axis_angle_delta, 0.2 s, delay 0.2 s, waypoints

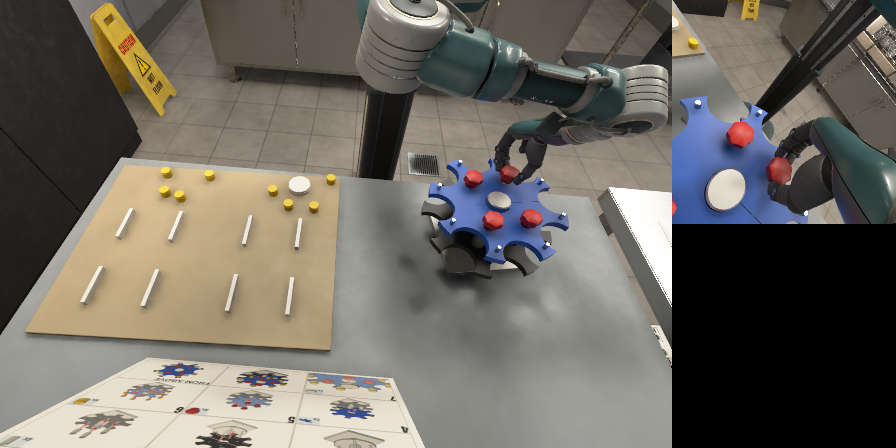R 412 77 161, 9 1 -100, -98 -15 -9, 27, tips 15 25 125, 24 67 125, 6 67 125, -10 43 55, -22 42 50. Base. Camera 808 -357 611, -58 13 -81, 17 98 4

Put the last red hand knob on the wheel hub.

position: 0.0 0.0 -0.3; rotation: 0.11 -0.76 -0.64 0.3; gripper: 1.2; thumb: 0.0 1.4 -0.3; index: -0.1 -0.6 -0.1; middle: 0.0 -0.9 -0.3; ring: 0.0 0.0 0.0; little: 0.1 0.0 0.0
